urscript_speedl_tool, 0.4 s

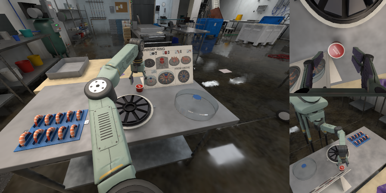R -45 386 642, 0 100 3, -99 0 13, 83. Base. Camera 1312, 0 63 78, 100 0 0

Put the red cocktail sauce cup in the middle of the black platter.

speedl(in_tool([-0.003, -0.005, 0.018, 0.00, 0.00, 0.00]), a=5)
rq_move(93)
set_base([0.000, 0.000, 0.000])
